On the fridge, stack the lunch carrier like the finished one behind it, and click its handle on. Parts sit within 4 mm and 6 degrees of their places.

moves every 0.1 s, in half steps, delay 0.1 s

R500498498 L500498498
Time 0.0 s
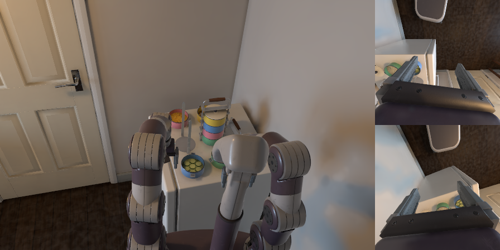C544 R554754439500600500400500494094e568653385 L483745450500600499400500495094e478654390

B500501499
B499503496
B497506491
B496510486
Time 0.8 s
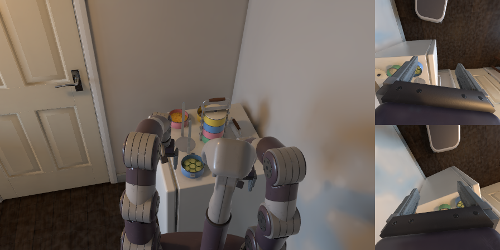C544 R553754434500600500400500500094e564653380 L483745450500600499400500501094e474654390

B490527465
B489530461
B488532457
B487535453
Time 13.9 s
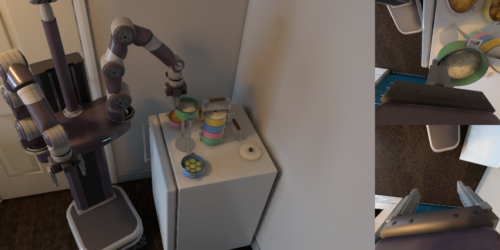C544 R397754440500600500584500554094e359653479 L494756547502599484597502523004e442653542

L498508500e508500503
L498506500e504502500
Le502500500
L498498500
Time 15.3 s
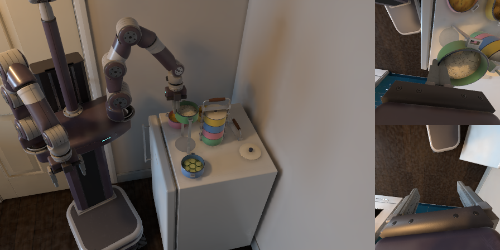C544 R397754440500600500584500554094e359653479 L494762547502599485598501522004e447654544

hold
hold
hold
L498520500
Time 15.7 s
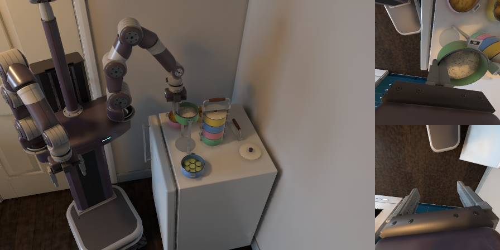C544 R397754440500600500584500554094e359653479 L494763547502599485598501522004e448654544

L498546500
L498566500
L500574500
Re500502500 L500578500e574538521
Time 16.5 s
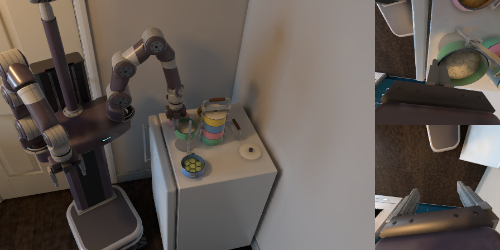C544 R397754440500600500584500554094e359653479 L494792547502599484598501522004e470667550

L496574500
L496564501
L496552501
L498536500
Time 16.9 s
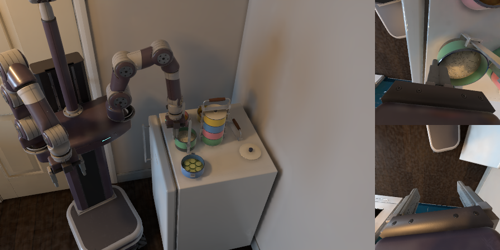C544 R397754440500600500584500554094e359653479 L494808547502599484598502522004e477682552

L498518500
L498506500
hold
L498500500
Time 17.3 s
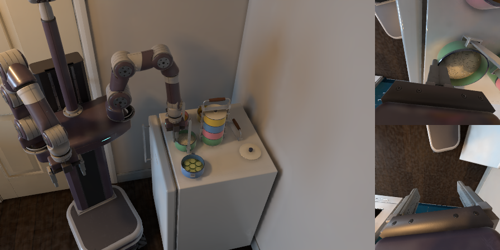C544 R397754440500600500584500554094e359653479 L494812547503599485598500522004e477687552

hold
hold
L498502500500500500527
hold
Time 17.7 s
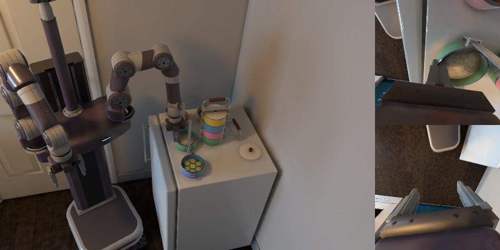C544 R397754440500600500584500554094e359653479 L494812547503599484598501522004e477687552

hold
hold
hold
hold
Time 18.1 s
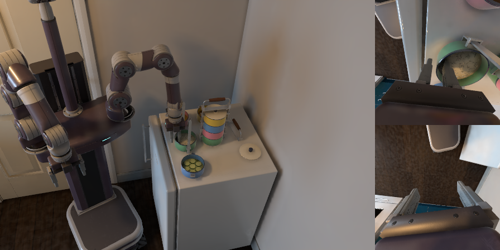C544 R397754440500600500584500554094e359653479 L494812547503599484598501522028e477687552

L498494500
L498474500
L498448498
L493426495502496500500
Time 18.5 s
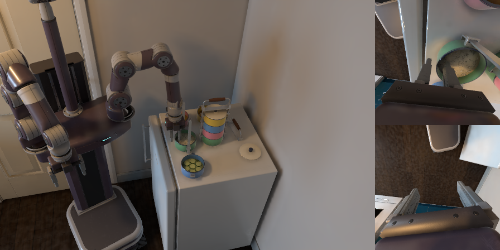C544 R397754440500600500584500554094e359653479 L494809547503599484598501522031e477685552

L487412494502490502500
L474412499504480502500
L465418508506470503500
L456430529508458503500
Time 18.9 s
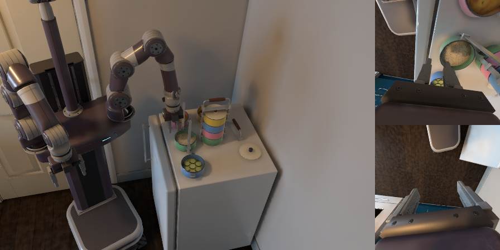C544 R397754440500600500584500554094e359653479 L490791547504599487595501532031e470669550

L453446553507450505500e433456506
L458468577509446507500e443480517
L466488597509444509500e468498528
Re500496496 L483512601511444509500e505518543
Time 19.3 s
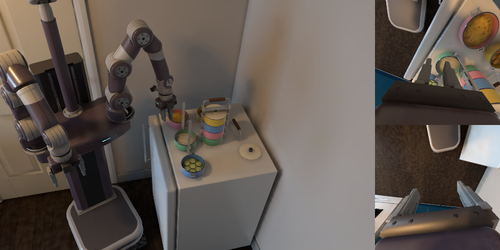C544 R397754440500600500584500554094e358654479 L482781559504600494577500564031e456659551

L500534595511444509500e534532555
L523552577507446507500e559544560
L539564557503448504500e567558559
L546568532502458502500e567562545
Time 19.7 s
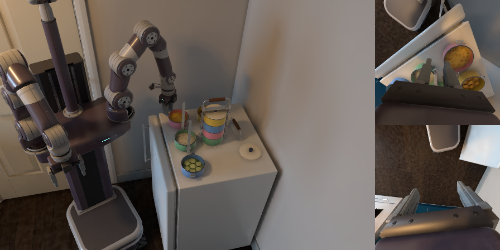C544 R397754440500600500584500554094e359653479 L484789577500600500546500589031e462665561

Re498500502 L545564512502470500500e559558526
L530550502502482498500
L512536498
L502518496
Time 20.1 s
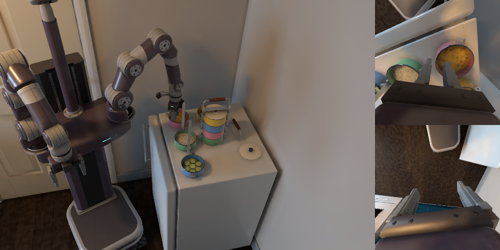C544 R397754440500600500584500554094e358653479 L492801580499600500529501596031e474677568

L500506498
hold
hold
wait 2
L498498498
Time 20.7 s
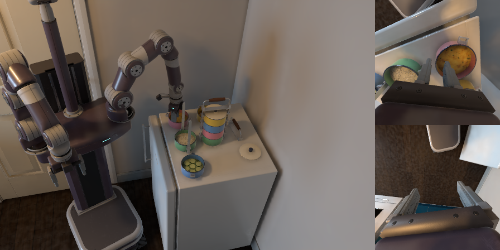C544 R397754440500600500584500554094e358653479 L493803580499600500528500596031e476679569

hold
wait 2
L500514496
L500528496
L500532496
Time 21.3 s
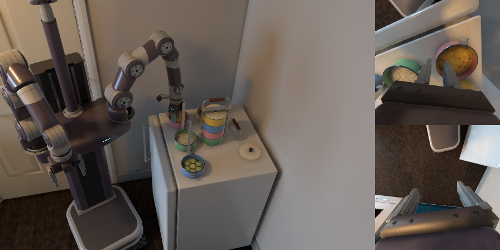C544 R397754440500600500584500554094e358653479 L493805579499600500528500596031e477680569

L500530498
L498528498
L496522498
L498510500
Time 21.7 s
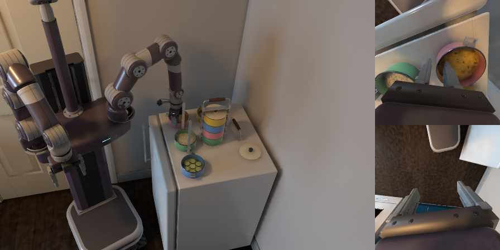C544 R397754440500600500584500554094e358653479 L493812579499600500528500596031e481686571

L498502500
hold
L498498500500498500469
hold
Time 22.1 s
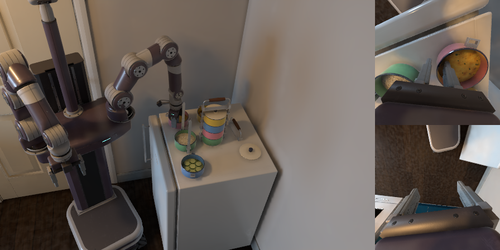C544 R397754440500600500584500554094e358653479 L493813579499600500528500596031e481687571

hold
L498498498
hold
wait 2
L498478502
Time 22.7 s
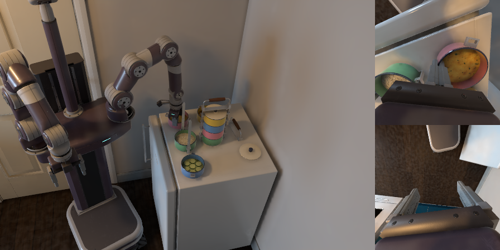C544 R397754440500600500584500554094e358653479 L493813579499600500527500596004e481687571

L496454503500504500500
L488426513500510500500
L477406519500516500500
L471386523502526500500
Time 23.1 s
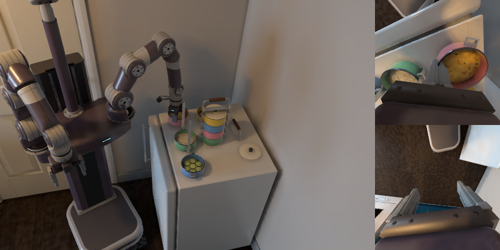C544 R397754440500600500584500554094e358653479 L492805580499600500530501595004e476680570

L469374522502534500500
L470370514502538500500
L475368503502540500500
L482370486502544500500
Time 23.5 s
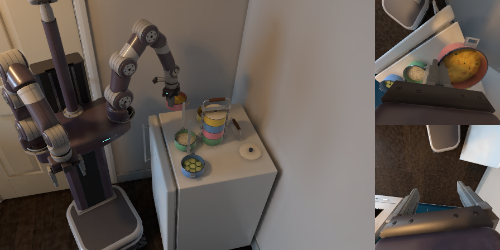C544 R397754440500600500584500554094e358653479 L486780584500600500551500586004e458663562

L488372468502546500500
L499382445502548500500
L509396425502550500500
L522424406500550498500e447484457
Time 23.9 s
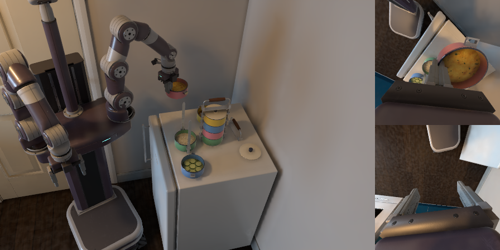C544 R397754440500600500584500554094e359653479 L484753578500600501576499564004e439653546

L531452397498550498500e467488476
L537484400498544498500e493494491
Re498504502 L535512410498534500500
L529540431498522500500
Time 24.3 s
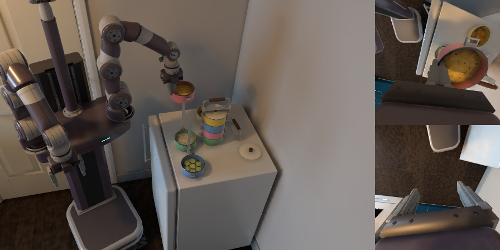C544 R397754440500600500584500554094e359652479 L489743558500600502594499534004e432651540

L520556454498514500500e548504504
Re498500500 L511556475
L503546490500502500500e536506502
L498532498e524504503
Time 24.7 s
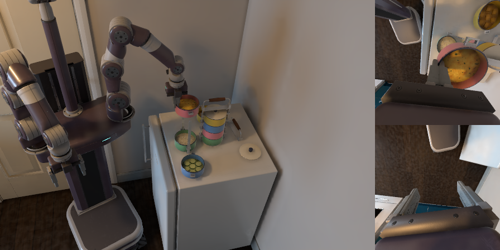C544 R397754440500600500584500554094e359653479 L494753547499600501597501522004e441652540

L498516500e514500502
L498508500e506502501
L498504500e504502500
L498502500e502500500
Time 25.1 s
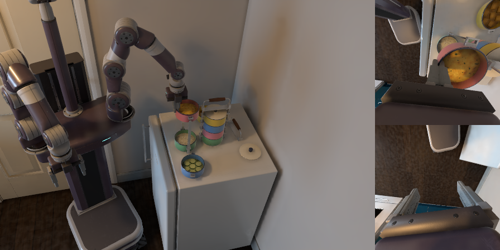C544 R397754440500600500584500554094e359653479 L494759547499600501597501522004e445653541

Re498506504 Le500500500
hold
L498496500500500498500
hold
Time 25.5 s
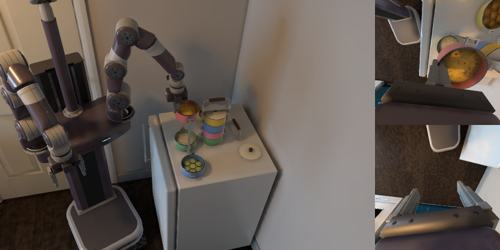C544 R397754440500600500584500554094e359653479 L494760547499600501597501522004e445653541

L498498500
hold
L498500502
L498504504
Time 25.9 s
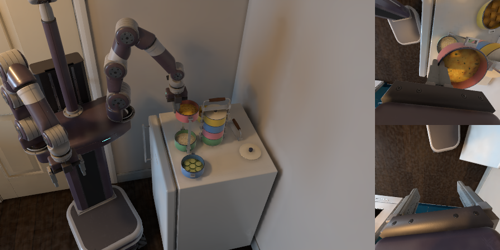C544 R397754440500600500584500554094e359653479 L494760547499600501597501522004e445653541

L496506501
L498508500
L498512500
L498514500
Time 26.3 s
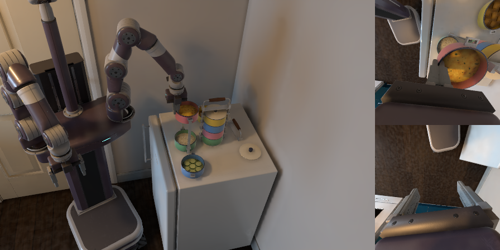C544 R397754440500600500584500554094e359653479 L494762547499600501597501522004e447654541

hold
L498500500
hold
hold
L498524500
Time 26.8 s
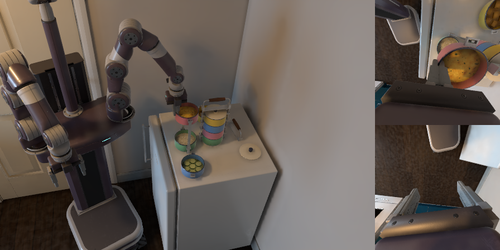C544 R397754440500600500584500554094e359653479 L494764547499600501597501522004e449654541

L500554500
L500576500
L500584500
L498590500498500498500
